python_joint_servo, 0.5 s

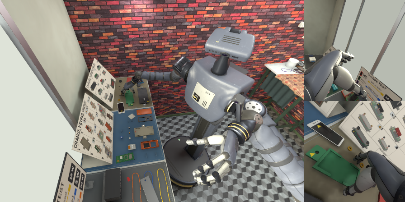R joints -31 31 46 101 47 -58 -12, 299 -613 877, -1 -5 -100, 93 -36 1, 88, tips 15 -5 125, 24 98 126, 6 99 126, -10 40 66, -22 39 59. L joints 73 68 -33 143 -142 88 -60, 483 245 1409, 80 -46 -38, -58 -73 -35, 96, tips 15 12 123, 21 -106 124, 4 -106 125, -13 -107 122, -28 -104 102. Torso joints 799. Base. Camera 678 314 1805, -40 -57 -72, -83 56 1
right.servo_j([-0.544, 0.545, 0.804, 1.756, 0.821, -1.016, -0.201])
right.gripper.move(0.088)
right.move_thumb(0.015, -0.005, 0.125)
right.move_index(0.024, 0.098, 0.126)
right.move_middle(0.006, 0.099, 0.126)
right.move_ring(-0.010, 0.040, 0.066)
right.move_little(-0.022, 0.039, 0.059)
left.servo_j([1.275, 1.183, -0.578, 2.504, -2.470, 1.540, -1.042])
left.gripper.move(0.096)
left.move_thumb(0.015, 0.012, 0.123)
left.move_index(0.021, -0.106, 0.124)
left.move_middle(0.004, -0.106, 0.125)
left.move_ring(-0.013, -0.107, 0.122)
left.move_little(-0.028, -0.104, 0.102)
torso.move(0.799)
base.move(0.000, 0.000, 0.000)

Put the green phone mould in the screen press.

right.servo_j([-0.535, 0.536, 0.787, 1.733, 0.814, -0.990, -0.213])
right.move_thumb(0.015, -0.004, 0.125)
right.move_little(-0.021, 0.039, 0.059)
